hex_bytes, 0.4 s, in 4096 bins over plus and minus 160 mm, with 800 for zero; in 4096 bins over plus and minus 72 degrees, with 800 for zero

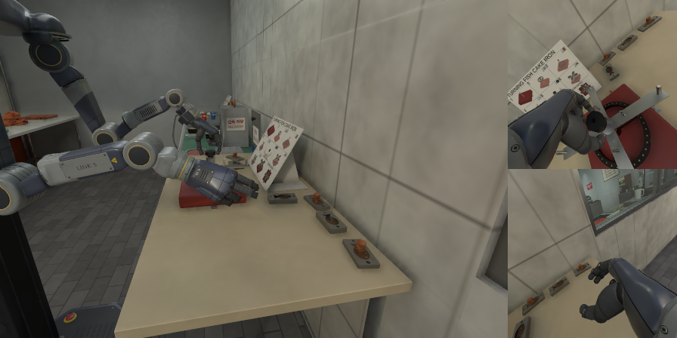R -25 244 572, 55 57 61, 74 0 -67, 51, tips 15 14 124, 24 79 125, 6 79 125, -10 41 66, -21 39 60. L -175 265 981, 1 100 -2, -99 0 -12, 31, tips 15 -15 124, 15 -79 125, 7 -44 74, -10 -40 66, -21 -39 60. Base. Camera 443, 0 33 95, 100 0 0

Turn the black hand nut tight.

8008008008008008007988008008008008008008008008008008008008008008007FE8037FF8008022B7AC9800800800800800800800800800800800800800800800800800800
